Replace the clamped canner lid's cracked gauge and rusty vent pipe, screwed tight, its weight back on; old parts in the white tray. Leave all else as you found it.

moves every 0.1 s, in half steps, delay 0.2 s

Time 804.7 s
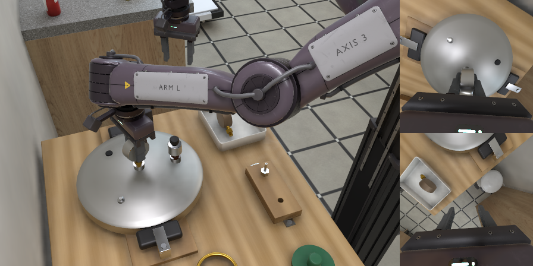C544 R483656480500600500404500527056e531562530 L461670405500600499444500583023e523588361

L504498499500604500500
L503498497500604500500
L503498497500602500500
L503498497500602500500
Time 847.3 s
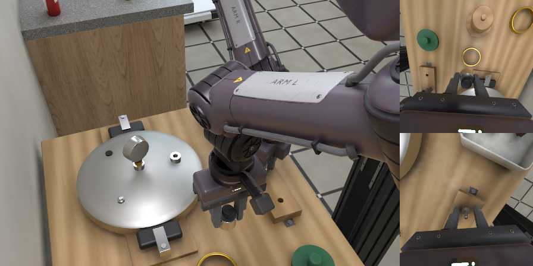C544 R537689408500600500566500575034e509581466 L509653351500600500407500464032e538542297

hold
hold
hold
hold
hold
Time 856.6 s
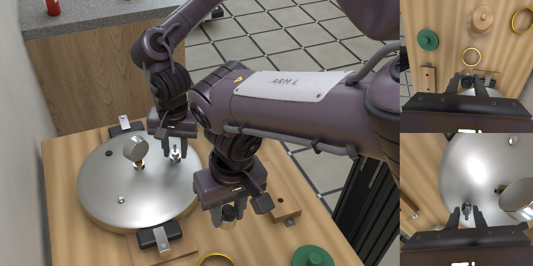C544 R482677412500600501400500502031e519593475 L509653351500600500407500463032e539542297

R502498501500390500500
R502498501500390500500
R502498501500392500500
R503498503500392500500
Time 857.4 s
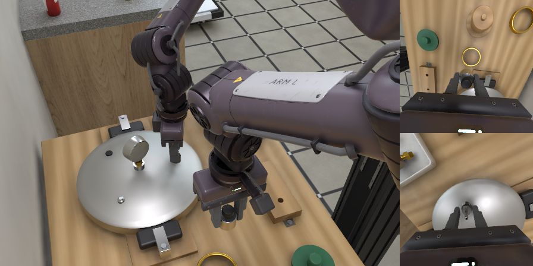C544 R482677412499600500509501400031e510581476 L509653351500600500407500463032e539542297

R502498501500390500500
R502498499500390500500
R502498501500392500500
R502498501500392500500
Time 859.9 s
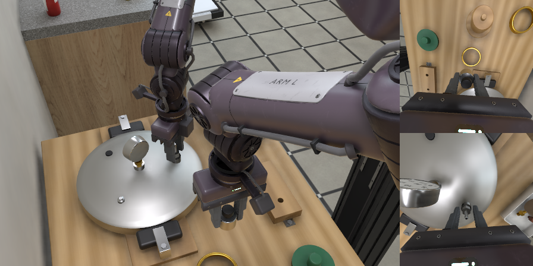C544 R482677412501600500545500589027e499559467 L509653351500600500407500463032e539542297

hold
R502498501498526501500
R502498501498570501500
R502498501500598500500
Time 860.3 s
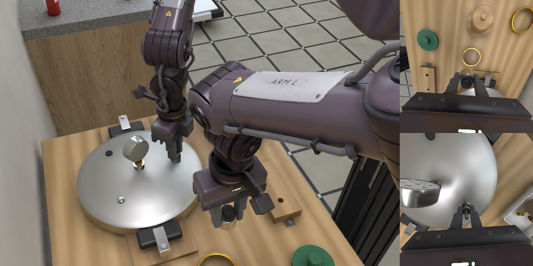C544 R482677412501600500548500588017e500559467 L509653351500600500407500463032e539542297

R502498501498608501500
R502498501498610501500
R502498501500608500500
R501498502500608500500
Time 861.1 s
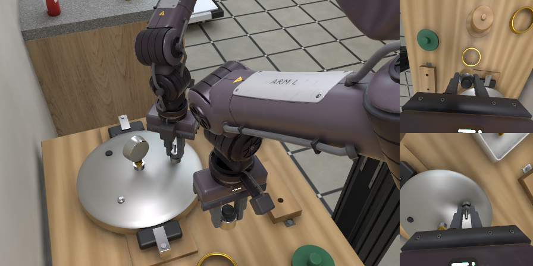C544 R482677412500600500587500452017e505574475 L509653351500600500407500463032e539542297

R501498502500610500500
R501498502500608500500
R501498502500608500500
R501498502500610500500
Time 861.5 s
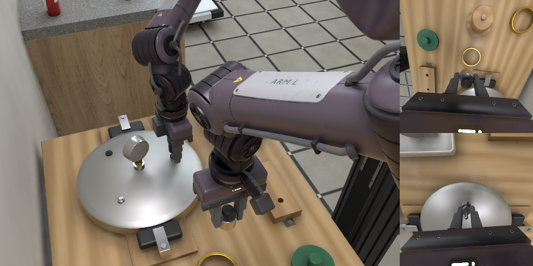C544 R482677412500600500522500403017e509580476 L509653351500600500407500463032e539542297

R501498502500608500500
R501498502500608500500
R501498502500608500500
R501498502500610500500
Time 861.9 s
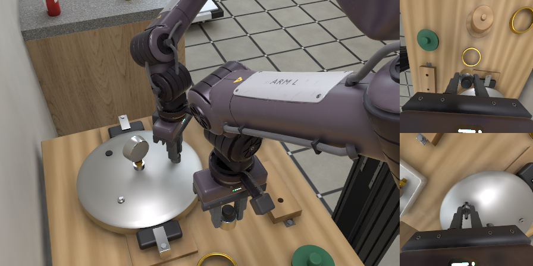C544 R482677412500600500452500412017e512585477 L509653351500600500407500463032e539542297

R501498502500610500500
R501498502500608500500
R501498502500608500500
R501498502500608500500
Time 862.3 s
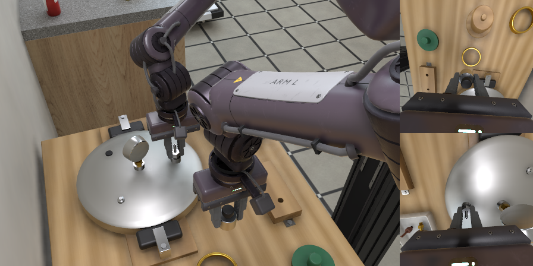C544 R482677412500600501401500488017e518592476 L509653350500600500407500463032e538542297

R501498502500610500500
R501498502500610500500
R501498502500608500500
R501498502500608500500
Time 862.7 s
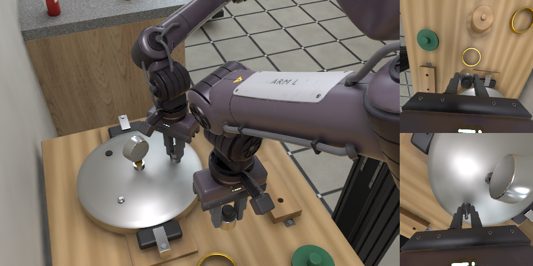C544 R482677412501600500425500566017e524597474 L509653351500600500407500463032e538542297

R501498502500608500500
R501498502500608500500
R501498502500610500500
R501498502500584500500
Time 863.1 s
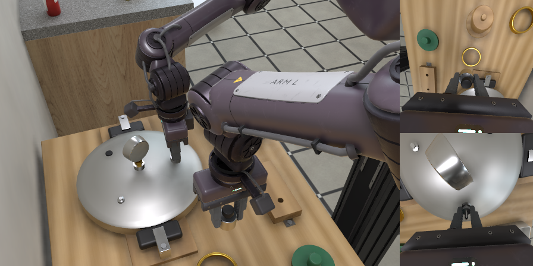C544 R482677412501600500498500600017e531602471 L509653350500600500407500463032e538542297

R501498502500538500500
Re494496500
R501498502500500500500
hold
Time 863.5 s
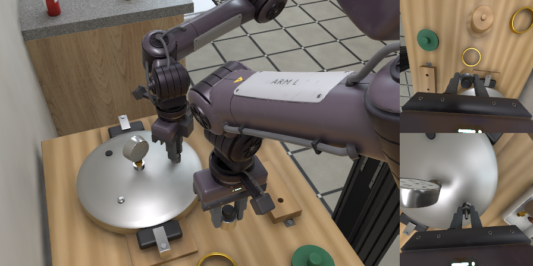C544 R482677412501600500545500589017e535605469 L509653350500600500407500463032e538542297

hold
R501498502500500500514
hold
hold
hold
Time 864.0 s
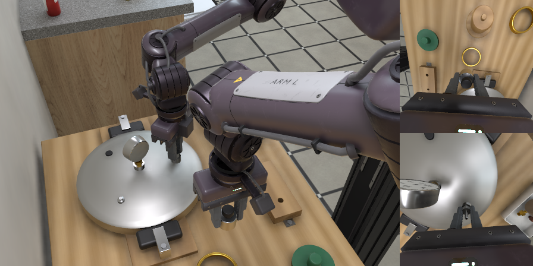C544 R482677412501600500546500589017e534604470 L509653351500600500407500464032e538542297

R502498501
hold
R506498500500474500500
R504498501500428500500
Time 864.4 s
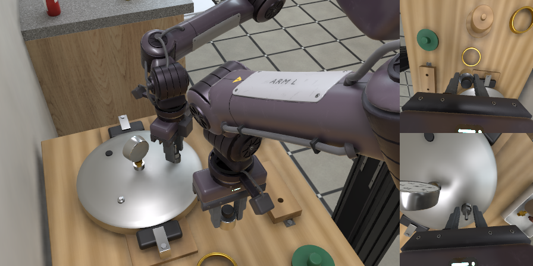C544 R482677413501600500546500589031e534604470 L509653351500600500407500464032e538542297

R501498502500400500500
R501498504498392501500
R503498503498392501500
R503498503500392500500
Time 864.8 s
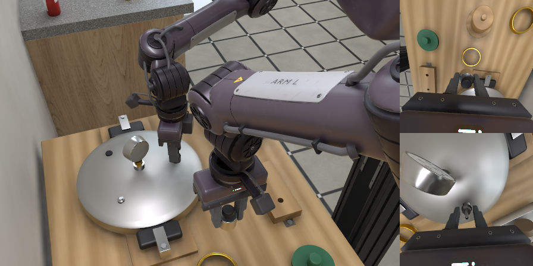C544 R482677412501600500491500600031e528600473 L509653350500600500407500463032e538542297

R502498501500392500500
R502498501500392500500
R501498502500390500500
R501498502500390500500
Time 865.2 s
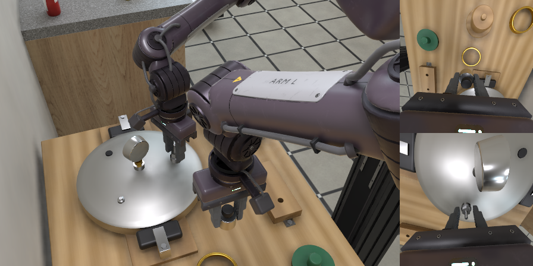C544 R482677413500600500420500560031e522595475 L509653351500600500407500463032e538542297

R501498504500392500500
R503498503500392500500
R502498501500392500500
R502498501500392500500
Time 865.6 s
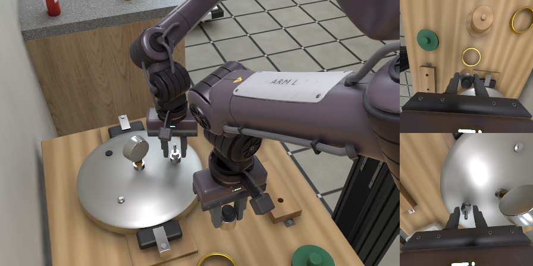C544 R482677412500600501400500491031e518591476 L509653351500600500407500463032e539542297

R502498501498392501500
R502498501498392501500
R501498502500392500500
R501498502500390500500
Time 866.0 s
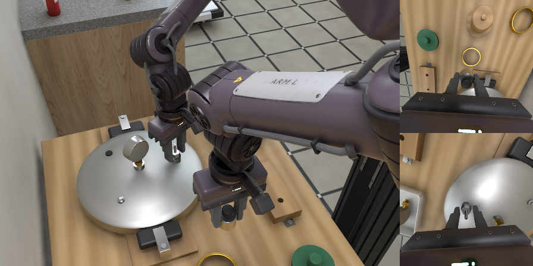C544 R482677412500600500449500414031e512584477 L509653351500600500407500464032e539542297

R502498501500392500500
R503498503500392500500
R502498501498390501500
R502498501498392501500
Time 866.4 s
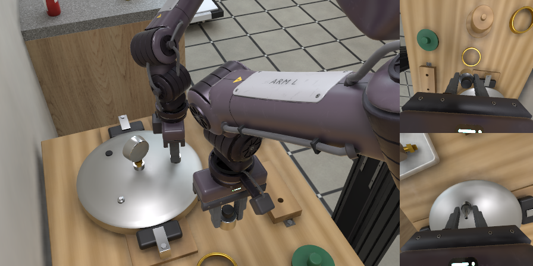C544 R482677412500600500529500404031e508578476 L509653351500600500407500464032e539542297

R503498503500392500500
R502498501500390500500
R502498501500392500500
R502498501500392500500
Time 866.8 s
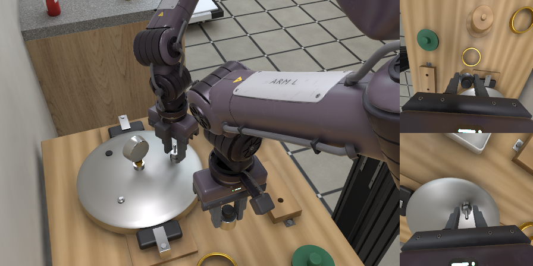C544 R482677413500600500591500458031e504572474 L509653351500600500407500463032e539542297

R502498501500392500500
R502498501498392501500
R503498503498392501500
R503498503500392500500
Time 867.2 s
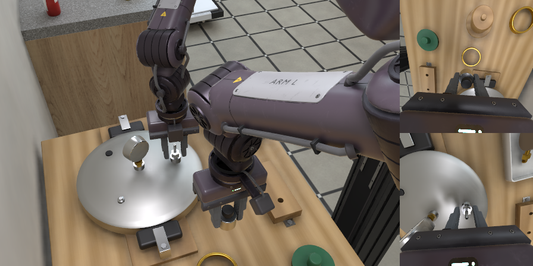C544 R482677412500600500592500539031e501565471 L509653351500600500407500463032e539542297

R501498502500416500500
R501498502500460500500
hold
R503498503
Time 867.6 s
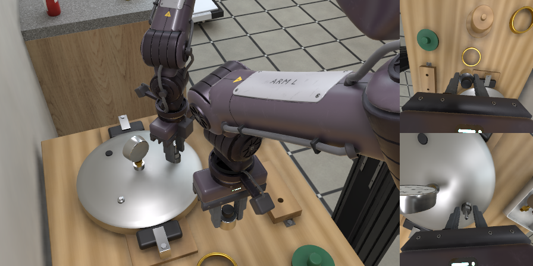C544 R482677412501600500547500589031e500559467 L509653351500600500407500464032e538542297

hold
R503498503500500500469
R502498501
hold
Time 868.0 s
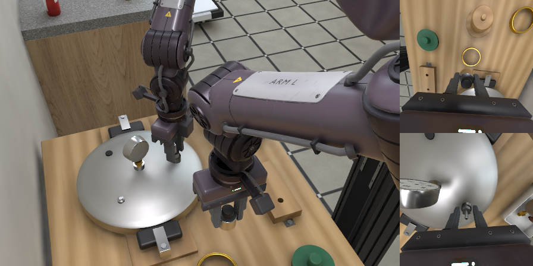C544 R482677412501600500545500589031e500559467 L509653351500600500407500463032e538542297

hold
hold
hold
R502498501500524500500
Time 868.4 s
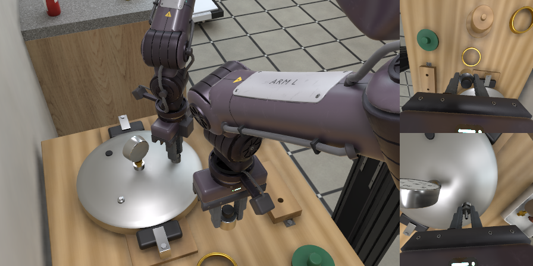C544 R482677412501600500545500589017e500559467 L509653351500600500407500464032e538542297

R502498501500566500500
R502498501498594501500
R501498502500602500500
R501498502500604500500
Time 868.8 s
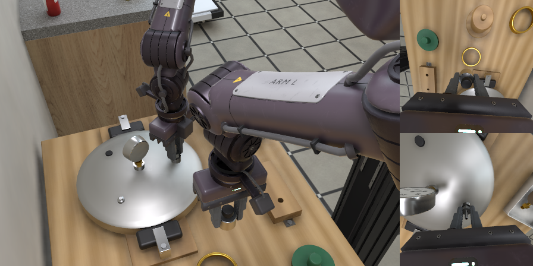C544 R482677412501600500565500576017e500561468 L509653351500600500407500464032e539542297

R501498502500604500500
R501498502500604500500
R501498502501604502500
R501498502501602502500
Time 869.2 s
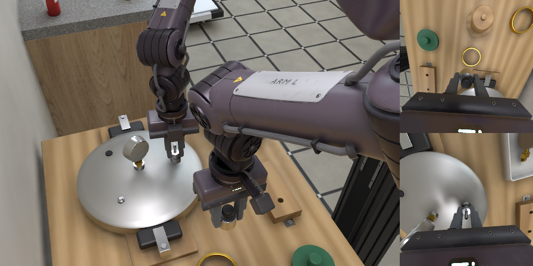C544 R482677412501600500600499507017e503568472 L509653351500600500407500463032e539542297

R501498502500602500500
R501498502500604500500
R501498502501604502500
R501498502501602502500
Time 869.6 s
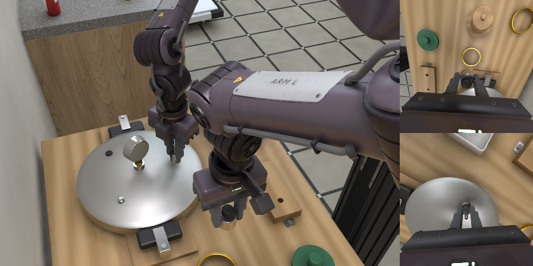C544 R482677412500600500568500427017e507577475 L509653351500600500407500463032e539542297

R501498502500602500500
R501498502500604500500
R501498502501604502500
R501498502501604502500
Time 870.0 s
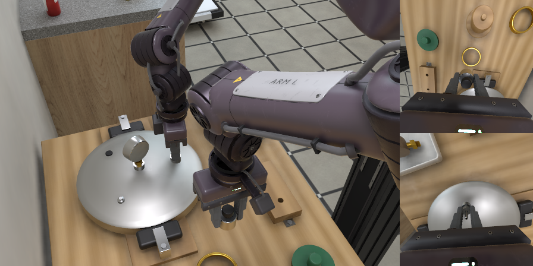C544 R482677412500600500496500400017e511583476 L509653351500600500407500463032e539542297

R501498502500602500500
R501498502500602500500
R501498502500604500500
R501498502500604500500
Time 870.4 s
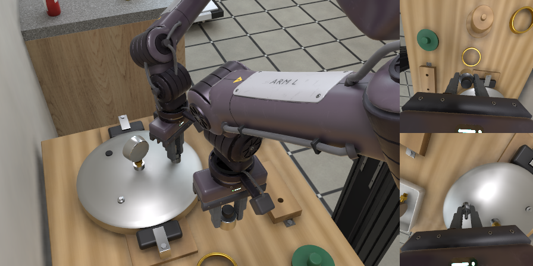C544 R482677412500600501426500433017e515588476 L509653351500600500407500463032e538542297

R501498502500602500500
R501498502500602500500
R501498502500604500500
R501498502500604500500
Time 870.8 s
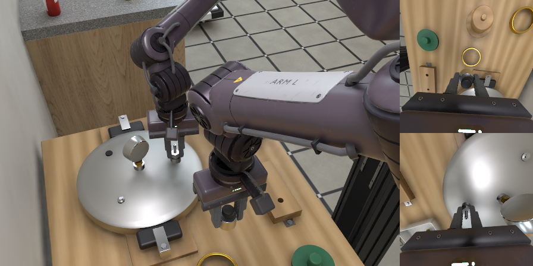C544 R482678412500600500400500506017e520593475 L509653351500600500407500463032e538542297

R501498502500602500500
R501498502500602500500e516516489
R501498502500604500500
R501498502500604500500
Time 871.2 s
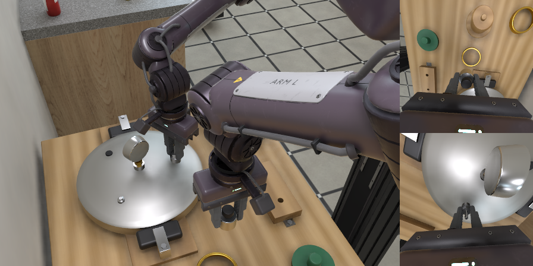C544 R482678412501600500434500575017e525598474 L509653350500600500407500463032e538542297

R501498502500602500500
R501498502500602500500
R501498502500604500500
R501498502500580500500
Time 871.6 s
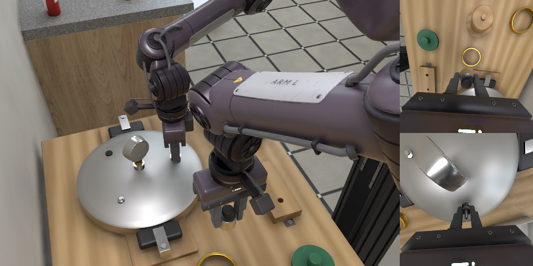C544 R482678412501600500508500600017e531603471 L509653350500600500407500463032e538542297

R501498502500538500500
hold
R502498501
hold
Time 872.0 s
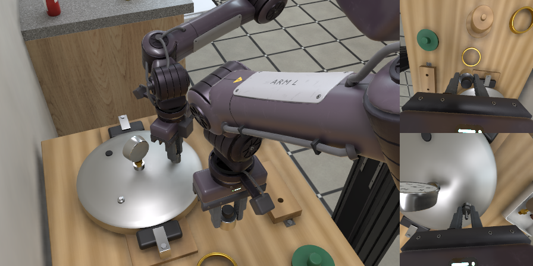C544 R482678412501600500550500587017e535605469 L509653351500600500407500463032e538542297

R502498501500504500519
hold
hold
hold
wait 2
